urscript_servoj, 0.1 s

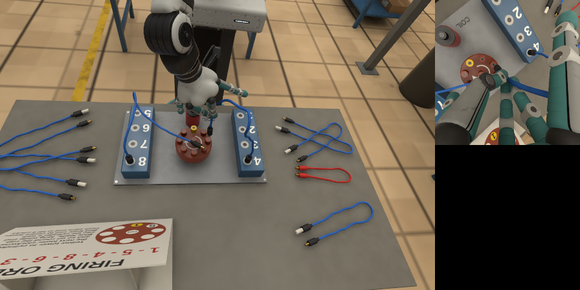R joints 6 28 104 26 59 -28, 561 42 1040, -9 39 -92, 99 10 -6, 2, tips 0 -12 150, 97 -31 142, 5 6 151, -5 3 150, -90 -29 145. Torso joints 755. Base. Camera 988 10 1537, -54 9 -84, -2 99 12
servoj([0.1089, 0.4898, 1.8196, 0.4602, 1.0251, -0.4808])
rq_move(252)
set_thumb([0.000, -0.012, 0.150])
set_index([0.097, -0.031, 0.142])
set_middle([0.005, 0.006, 0.151])
set_ring([-0.005, 0.003, 0.150])
set_little([-0.090, -0.029, 0.145])
set_torso([0.755])
set_base([0.000, 0.000, 0.0000])

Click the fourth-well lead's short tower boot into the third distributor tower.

servoj([0.1131, 0.4955, 1.8245, 0.4705, 1.0177, -0.4958])
rq_move(255)
set_thumb([0.000, 0.005, 0.141])
set_index([0.099, -0.032, 0.140])
set_middle([-0.004, -0.005, 0.144])
set_ring([0.004, -0.005, 0.144])
set_little([-0.090, -0.030, 0.145])
set_base([0.000, 0.000, 0.0001])
